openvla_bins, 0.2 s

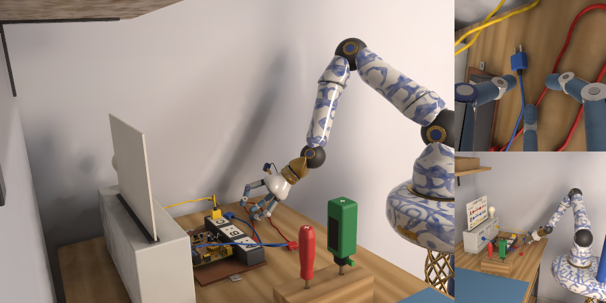R 70 178 1209, -72 65 22, 69 71 17, 41, tips 0 -28 146, 25 15 146, -25 15 146. Base. Camera 520, -6 -96 -26

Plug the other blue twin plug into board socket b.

126 121 126 127 127 128 81 128 128 128 127 128 128 128 128 128 128 128 128
